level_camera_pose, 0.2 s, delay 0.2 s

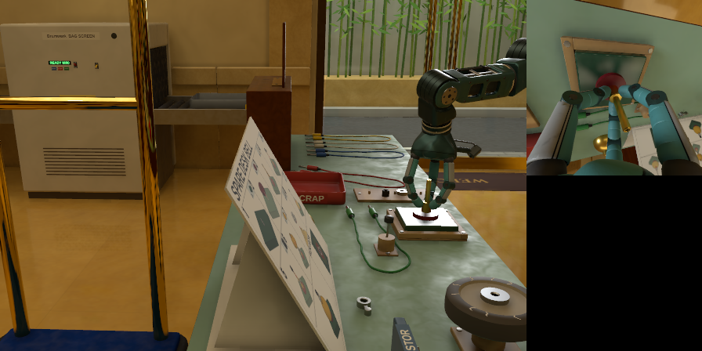R 352 383 1048, -13 96 -25, -42 -28 -86, 15, tips 0 -15 152, 14 8 152, -14 8 153. Base. Camera 1323, 0 29 96, 100 0 0
R588596512487596475458472414015t500500500i500500500m500500500 B500500500

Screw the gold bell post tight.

R588595511473596494406473480000t500510496i488493494m513493493
